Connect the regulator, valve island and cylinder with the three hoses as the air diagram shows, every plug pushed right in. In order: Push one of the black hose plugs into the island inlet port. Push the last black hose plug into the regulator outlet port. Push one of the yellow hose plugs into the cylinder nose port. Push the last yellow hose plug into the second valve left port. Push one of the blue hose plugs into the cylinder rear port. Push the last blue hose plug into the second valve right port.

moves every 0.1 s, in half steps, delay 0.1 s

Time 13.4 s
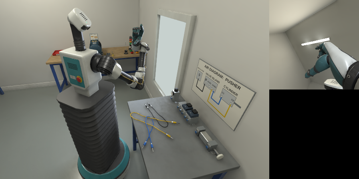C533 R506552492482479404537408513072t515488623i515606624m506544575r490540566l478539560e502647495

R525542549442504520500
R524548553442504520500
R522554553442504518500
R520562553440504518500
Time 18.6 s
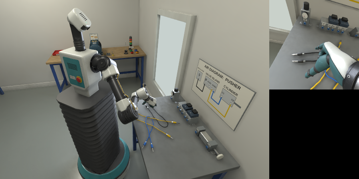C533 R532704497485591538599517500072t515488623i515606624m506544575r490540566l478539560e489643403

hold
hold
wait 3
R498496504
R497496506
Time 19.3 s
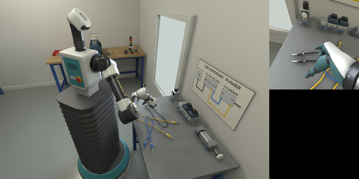C533 R532704497484591538598517500072t515488623i515606624m506544575r490540566l478539560e489643403

hold
R498498504
hold
hold
R496500504499496492500t500510502i500490502
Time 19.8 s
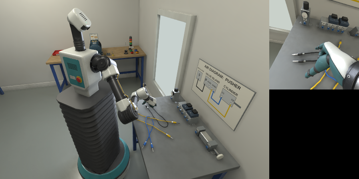C533 R532704498484591538599517500072t515488623i515606624m506544575r490540566l478539560e489644404

R491506507498490482500t500512501i500489501
R487512509497482474500t500513501i500487501
R485516510497476472500t500509497i500489492
R485518512499470476500t500510492i500487486
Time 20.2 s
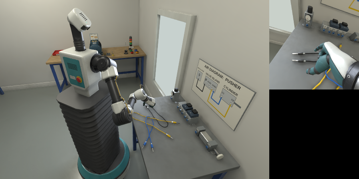C533 R531706498493593535600505508052t515501625i516592625m506544575r490540566l478539560e480650405

R487522513502468486500t500513483i500489483
R489520509506468499500i501490489
R493516507507472507500t501510490i502490496
R495510506507478509500t501510496i501490499
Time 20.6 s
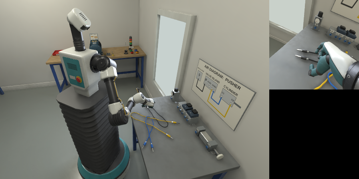C533 R528710500492593535596497529029t516515609i516575608m506544575r490540566l478539560e474651405

R497506506505486509500t501510499i500495500
R498502504503492506500t501509499i500495500
Rt499497499i500498499m500500499r500500499l501500499
R498498504t500500499i501494498m500500497r500500497l501500498
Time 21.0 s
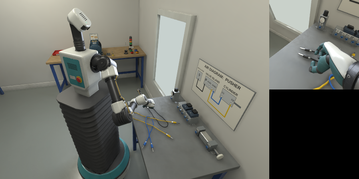C533 R528712501484591537593500538014t517527606i517567608m506544575r490540566l478539560e480647403

Rt501500500i500498500m501500500r501500500l501500500
Rt501502501m500500501r500500501
Rt501504500l500500501
Rt500504498i501495498m500500499r500500499l500500499
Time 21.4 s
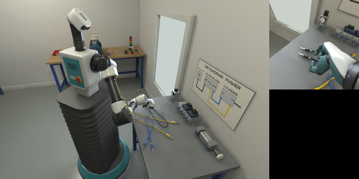C533 R528712501484591537593500538013t517526606i518565607m506544574r490540566l479539560e480647403

R501510512t500501500i500499500m500500501r500500499l499500500
R503528525t500500501i500501501m500500501r500501500l500500501
R505540531500500498500m500500501r500500501l500500501
R503546528
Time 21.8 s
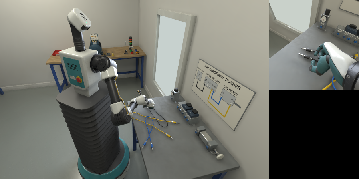C533 R528715504484591537593500538011t518528606i518564608m506543574r490540566l478539560e478651406

R500540518
R499532510
R499518506
hold
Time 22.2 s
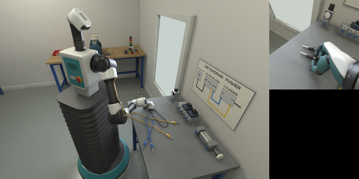C533 R529723507485592537592500538011t518529607i518565608m506543574r490540566l479539560e471658413

hold
R500500500500500500500t500504500i500496500
Rt500505500i501495500
Ri501495500
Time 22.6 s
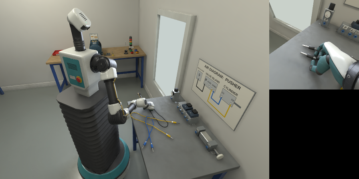C533 R529724507485591538592499538008t518530607i518563608m506543574r490540566l479539560e471659414

Ri500495500
Rt499502500i500495500
Ri500495500
Rt500503500i501495500
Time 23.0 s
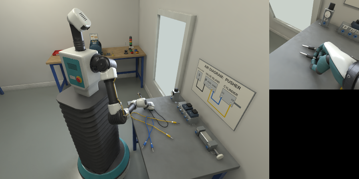C533 R529724507485591538592499538001t518534607i518557608m506543574r490540566l479539560e471659414

Rt500502498i501496498m500500499r500500499l500500499
Rt501508495i502492494m500500497r500500497l501500497
R498500504t501511493i502490492
Rt500508496i501493496m500500497r500500497l501501497
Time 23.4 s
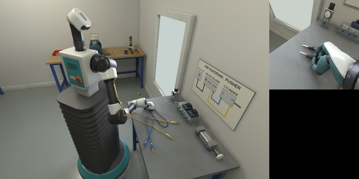C533 R529724507485591538592500538000t518535606i519555607m506543572r490540564l479539558e471659414

Rt500506498i501494498m500500497r500500497l501500497
R500496502m500500497r500500497
R500484502m500500497r500500497l500500498
R500468502i501493497m500500497r500500497l500500498
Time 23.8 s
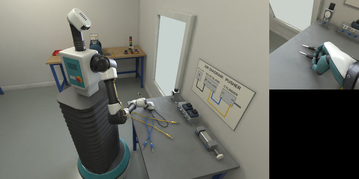C533 R529724507485591538593499538000t518535606i519555608m507544569r490540561l479539555e471659414

R500454502
R498448502t501507497m500500497r500501498l500501498
R498462502
hold
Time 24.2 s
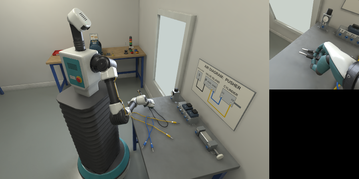C533 R529715507485591538592499538000t518534607i519554608m507544565r491540558l479540553e475656410

R500496502m500501498r499501499l500501499
hold
hold
R506496501498508502500r500501499l500501499
R512494497498518502500
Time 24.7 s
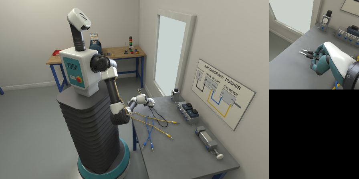C533 R529714507485591538593500538000t518534607i519554608m507545563r490541557l478541552e476654409

R517490496496528504500
R519490494494534503500
R523490494494538503500
R525492493494538503500
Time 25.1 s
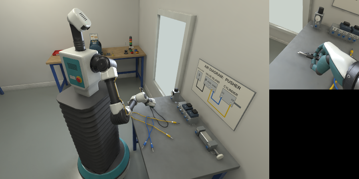C533 R533713505490592537598503519000t518534607i519554608m507545563r490542556l478542551e475656411

R525492493495538506500
R523492492495538506500
R523494492495538506500
R523496492495538506500
